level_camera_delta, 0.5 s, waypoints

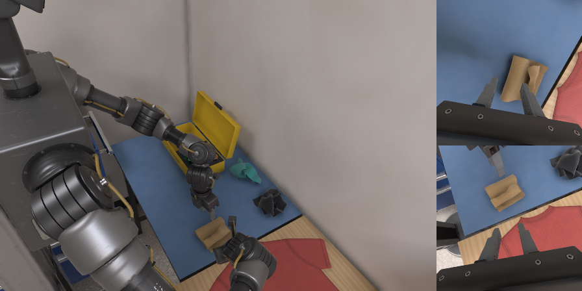R 59 933 567, -10 85 52, 94 -9 33, 34. L -11 993 763, 14 99 1, 65 -9 -75, 45. Base. Camera 1072, 2 65 76, 100 -3 0

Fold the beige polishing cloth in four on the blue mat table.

R500500500 L489557510500500510500 B500500500
